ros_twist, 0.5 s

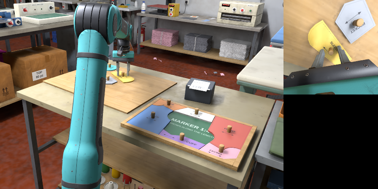R 820 199 831, 0 0 -100, -43 90 0, 42. Camera -429 -352 1322, 86 30 -41, 35 -94 5

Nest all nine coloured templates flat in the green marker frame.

twist: {linear: {x: -0.001, y: 0.000, z: 0.001}, angular: {x: 0.00, y: 0.00, z: 0.00}}
gripper: {position: 0.000}
